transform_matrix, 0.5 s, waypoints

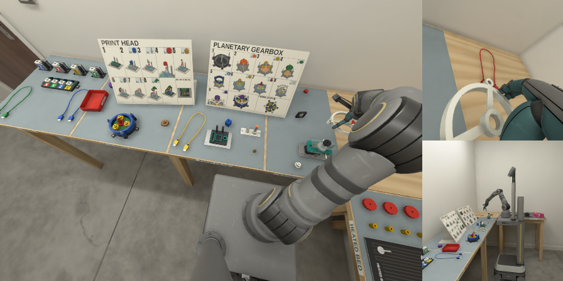R 470 -299 140, 0 0 -100, 58 -82 0, 81, tips 12 -21 97, 18 100 98, 3 99 100. Base. Camera 6 165 687, 45 9 -89, 19 -98 0
matrix: 0.816 0.577 -0.003 0.470 0.577 -0.816 0.000 -0.299 -0.002 -0.002 -1.000 0.140; gripper: 0.081; thumb: 0.012 -0.021 0.097; index: 0.018 0.100 0.098; middle: 0.003 0.099 0.100
base: 0.000 0.000 0.000

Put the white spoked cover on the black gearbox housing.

matrix: 0.817 0.577 0.000 0.467 0.577 -0.817 -0.004 -0.294 -0.002 0.004 -1.000 0.143; thumb: 0.012 -0.019 0.098; index: 0.018 0.092 0.101; middle: 0.004 0.094 0.102
base: -0.053 0.091 0.000
